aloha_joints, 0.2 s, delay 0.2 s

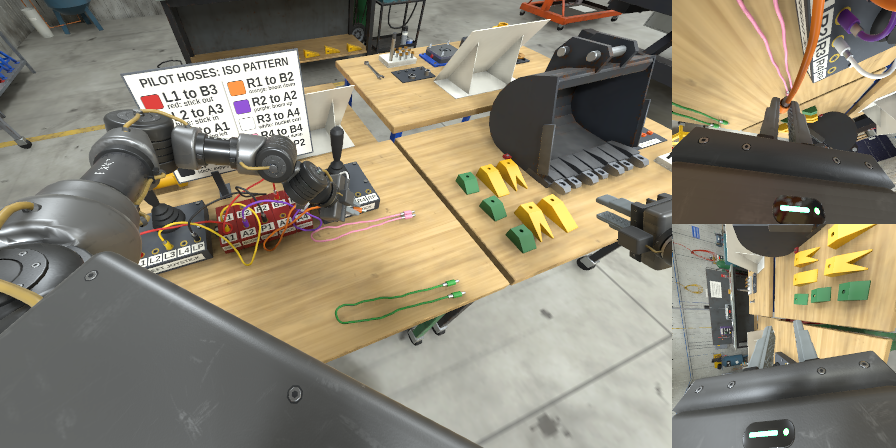R joints 79 65 -88 116 -21 -28 -20, 635 -302 306, 83 35 -44, -20 -56 -81, 27. L joints 72 47 -94 111 -36 -30 54, 570 185 131, 52 -39 -76, 86 26 44, 13. Torso joints 804. Base. Head 25 53. Camera 117 32 692, 54 25 -80, 42 -91 0
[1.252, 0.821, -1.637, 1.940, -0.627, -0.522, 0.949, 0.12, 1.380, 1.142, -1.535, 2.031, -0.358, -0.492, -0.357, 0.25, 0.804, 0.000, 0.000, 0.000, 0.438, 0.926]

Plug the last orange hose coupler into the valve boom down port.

[1.451, 1.033, -1.716, 2.270, -0.885, -0.761, 0.591, 0.00, 1.383, 1.142, -1.535, 2.032, -0.362, -0.494, -0.354, 0.25, 0.803, 0.000, 0.000, 0.000, 0.437, 0.926]
